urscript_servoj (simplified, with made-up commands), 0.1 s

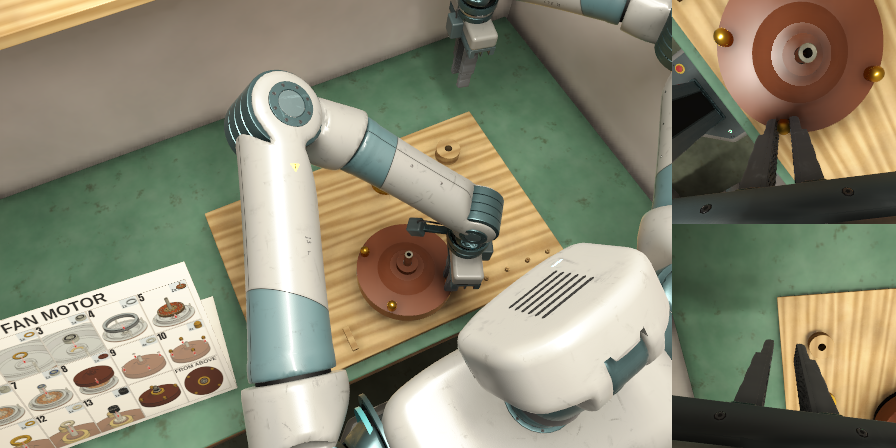R joints 98 44 -102 84 -84 84 -38, 680 -330 177, 0 0 -100, -98 22 0, 27. L joints 106 -13 -116 119 90 -57 -166, 324 -126 83, 0 0 -100, 91 -42 0, 15. Torso joints 761. Base. Camera 21 214 1128, 42 -16 -89, -41 -91 -3
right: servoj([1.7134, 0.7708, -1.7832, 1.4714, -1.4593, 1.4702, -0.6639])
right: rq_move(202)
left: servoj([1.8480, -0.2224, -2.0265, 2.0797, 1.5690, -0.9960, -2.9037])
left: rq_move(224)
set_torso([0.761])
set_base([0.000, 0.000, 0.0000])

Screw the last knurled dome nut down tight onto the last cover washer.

left: servoj([1.8471, -0.2161, -2.0290, 2.0872, 1.5568, -0.9903, -2.9063])
left: rq_move(200)
set_base([0.000, 0.000, 0.0002])
